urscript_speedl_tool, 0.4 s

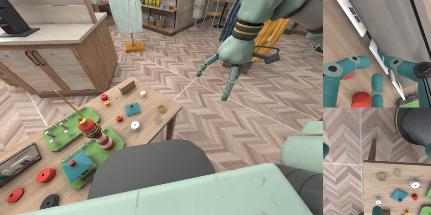R 217 257 325, 0 100 0, -92 0 -39, 142, tips 0 -82 147, 71 41 147, -71 41 147. L -702 521 47, 0 100 0, -76 0 65, 24, tips 0 20 147, 17 -10 146, -17 -10 147. Base. Camera 1339, 0 79 62, 100 0 0

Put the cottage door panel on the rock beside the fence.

speedl(in_tool([0.000, 0.000, 0.000, 0.00, 0.00, 0.00]), a=5) # right
rq_move(0) # right
set_thumb([0.000, 0.000, 0.000]) # right
set_index([0.000, 0.000, 0.000]) # right
set_middle([0.000, 0.000, 0.000]) # right
speedl(in_tool([0.001, 0.000, 0.062, 0.00, 0.00, 0.00]), a=5) # left
rq_move(212) # left
set_thumb([0.000, 0.000, 0.000]) # left
set_index([0.000, 0.000, 0.000]) # left
set_middle([0.000, 0.000, 0.000]) # left
set_base([0.000, 0.000, 0.000])
